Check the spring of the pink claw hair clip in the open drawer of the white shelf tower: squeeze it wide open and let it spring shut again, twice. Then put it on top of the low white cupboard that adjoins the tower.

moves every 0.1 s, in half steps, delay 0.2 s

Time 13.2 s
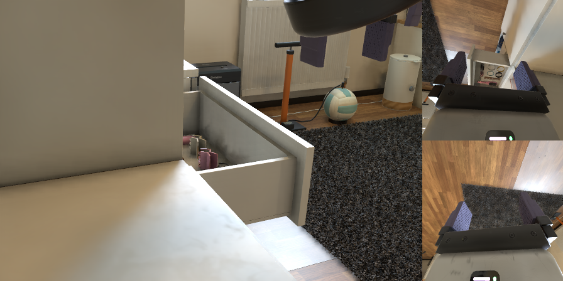C522 R588534500490600500432493573095e673489514 L546535415500600500410500456094e523497337

hold
R500504500 L500504500
R500514500e500514500 L500514500e500514500
R500528500e500528500 L500526500e500528500
R500540500e500540500 L500540500e500540500
R500548500e500546500 L500548500e502544498
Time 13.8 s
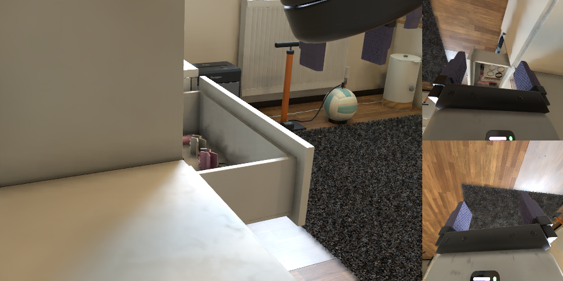C522 R588536501490599500432493573095e673490514 L546537415500600500410500456094e523498337

R500554500e500548498 L500554500e502548498
R500548500e500544500 L500548500e500544500
R500546500e500546500 L500546500e500544500
R500544500e500544500 L500544500e500544500
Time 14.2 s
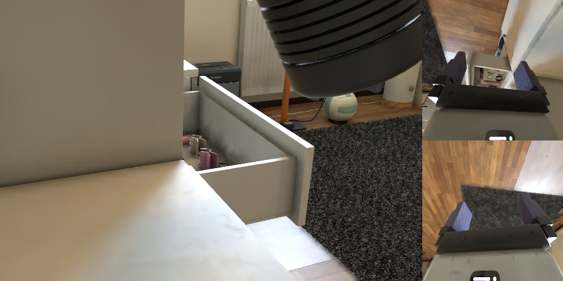C522 R588547500490599500432493573095e673499514 L546548415500600500410500456094e523507337

R500544500e500544500 L500544500e500544500
R500542500e500542500 L500542500e500544500
R500540500e500542500 L500540500e500542500
R500540500e500542500 L500540500e500540500
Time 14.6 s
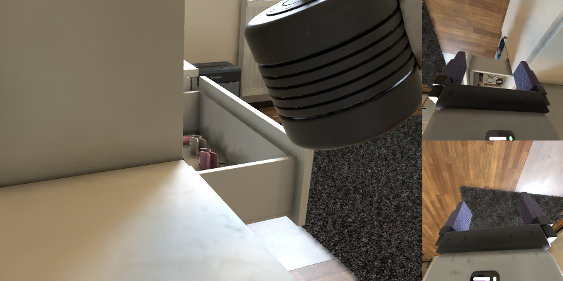C522 R588557500490600500432493573095e673511514 L546558415500600500410500456094e524519337

R500540500e500542500 L500540500e500540500
R500540500e500540500 L500540500e500540500
R500540500e500540500 L500540500e500540500
R500538500e500538502 L500538500e498540500
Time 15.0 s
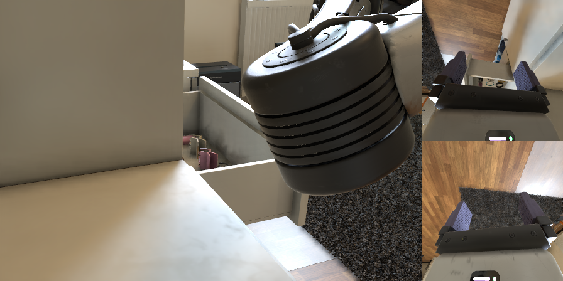C522 R588564500490600500432493573095e673518514 L546565415500600500410500456094e524525337

R500528500e500536502 L500528500e496538501
R500516500 L500516500
L500504500
hold
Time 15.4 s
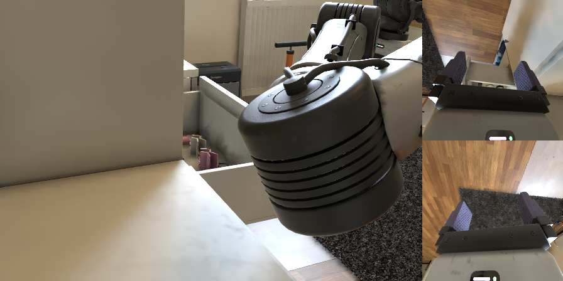C522 R588572500490600500432493573095e673527514 L547572415500600500410500456094e523535337

hold
hold
L500502502500502500500
L494500509500508502500
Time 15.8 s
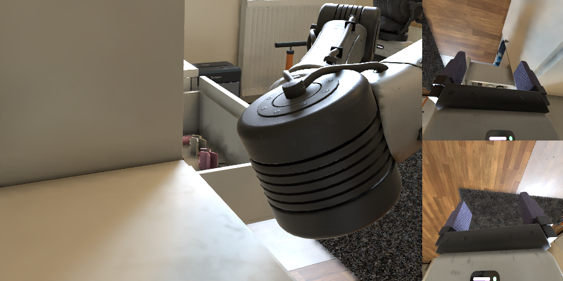C522 R588571500490600500432493573095e673526514 L546572415500600500410500456094e523534337

L488498520497518503500
L484498529496528507500
L482498537496534509500e475494548
L481500539494536509500e479504549
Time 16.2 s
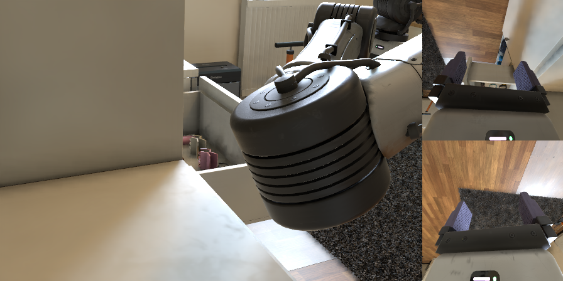C522 R588572500490600500432493573095e673526514 L545572417498600499407498464094e522534339

L478498538494538507500e484504548
L479498539494538507500e486504544
L479498539496538509500e486498544
L479498541496538509500e487498542
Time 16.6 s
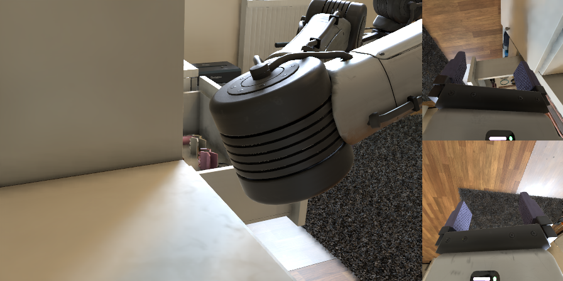C522 R588571500490600500432493573095e673527514 L540572426491599496401490493094e517535352

L477498540496536509500e493506541
L477498540496536509500e494508538
L479498539494538509500e492498537
L479498539494538509500e492496537
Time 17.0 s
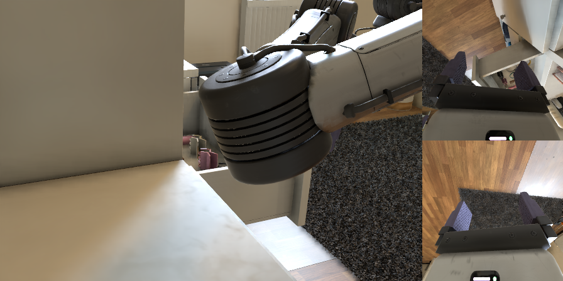C522 R587571500490600500432493573095e673527514 L535571435483598497403484521094e515536360

L479498541496536509500
L479500541496536507500
L479498541496536507500
L479498541496538509500
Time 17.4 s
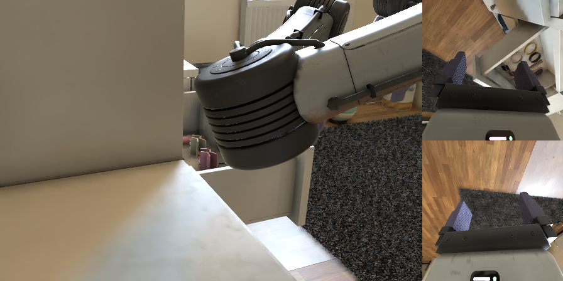C522 R587572500490600500432493573095e673527514 L531571443476597498414480546094e514536368

L479498541496538509500
L479498541494536509500
L479498541494536509500
L479500541496538509500
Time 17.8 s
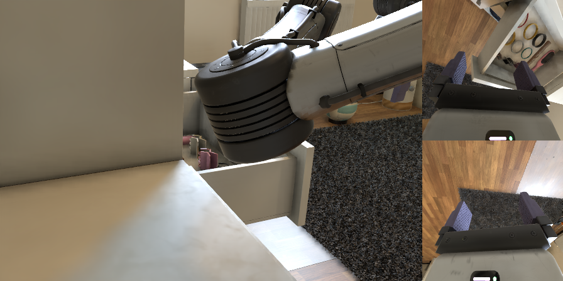C522 R588571500490600500432493573095e673527514 L527571451471596502429477566094e514537372

L481502541496538509500
L481504541496538509500
L481506541496536507500
L479508541496536509500
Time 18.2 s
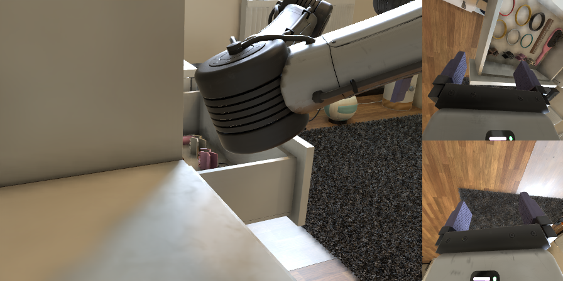C522 R587572500490600500432493573095e673527514 L523571459466594506451476584094e514537378

L479508541496538509500
L481510541496538509500
L481510541496536509500
L481510541494536509500
